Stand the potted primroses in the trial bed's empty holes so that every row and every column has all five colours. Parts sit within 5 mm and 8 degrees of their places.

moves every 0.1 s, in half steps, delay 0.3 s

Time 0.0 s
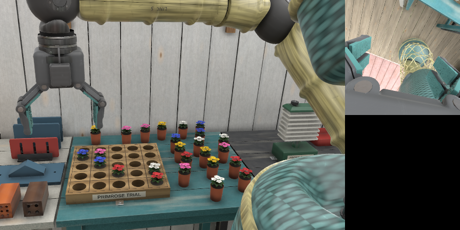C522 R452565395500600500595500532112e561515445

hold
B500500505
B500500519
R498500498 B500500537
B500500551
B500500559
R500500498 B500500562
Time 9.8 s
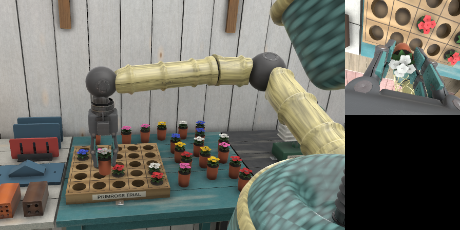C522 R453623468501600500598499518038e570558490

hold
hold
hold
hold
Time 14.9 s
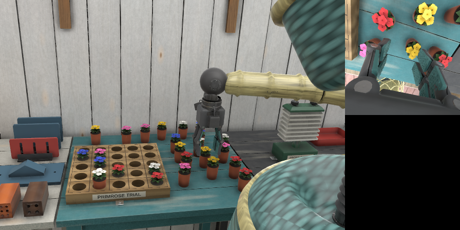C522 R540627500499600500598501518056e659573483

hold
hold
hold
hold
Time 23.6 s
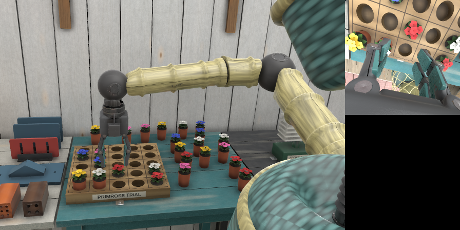C522 R468626475500600500598500518056e590559494

R603500532
R605502532e608518494
R603500530e606522490
R603498530e605520484
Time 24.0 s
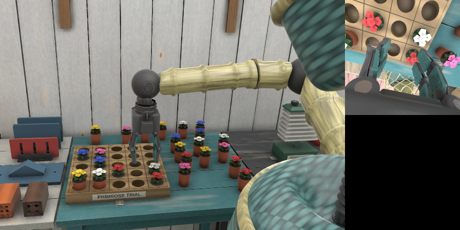C522 R491625482500600500598500518056e613560494

R603500530e603524480
R603500530
R603500530
R603498532
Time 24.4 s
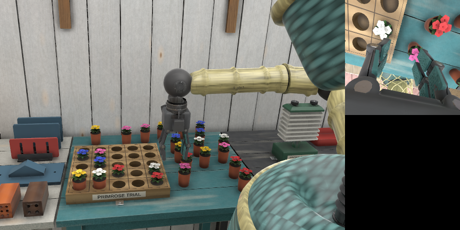C522 R514626489500600500598500518056e637566491

R601498530
R601500530
R601502530500498498500
R597504528
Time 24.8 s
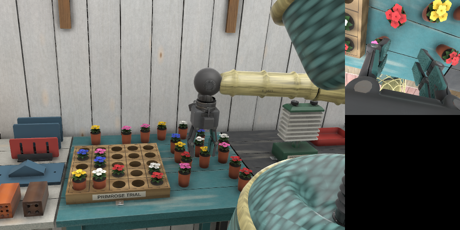C522 R537626496499600500598501518056e659571483

R579512523
R549520514
R520516507
R504506502
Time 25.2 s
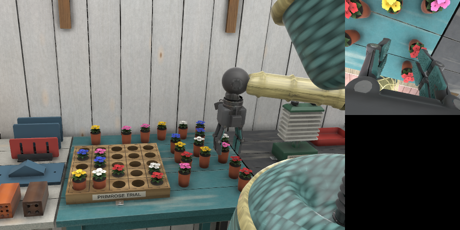C522 R559627502499600500598501519056e676578474

R500500498
hold
hold
hold
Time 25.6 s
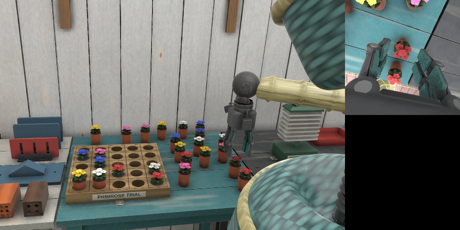C522 R563629504500600500598500519056e679580472

R498498500
R496498500
hold
hold
hold
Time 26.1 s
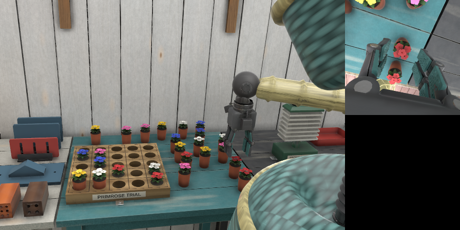C522 R563629504500600500598500519056e678580473

R500524498
R498550498e506518500
R498560500e502522502
R500556500500500500490
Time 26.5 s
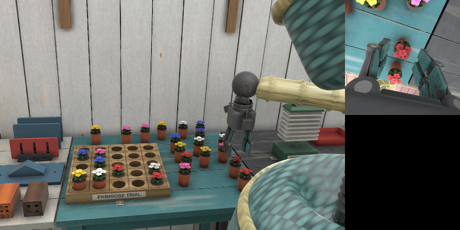C522 R563633504500600500598500519056e678580473

R500538498
R500518498
hold
hold
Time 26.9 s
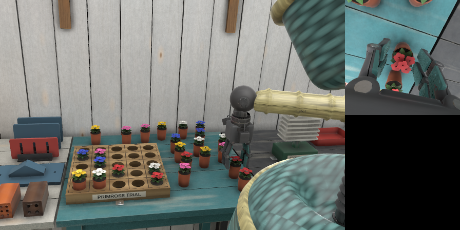C522 R563643504500600500598500519046e678584473

R498500498500500500490
hold
hold
hold
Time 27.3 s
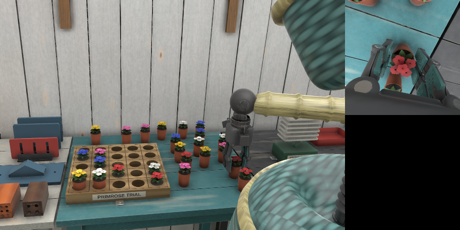C522 R563644504500600500598500519038e678584473

R500496500
R500480500
R496460500
R484434501
R468418503
R444420506
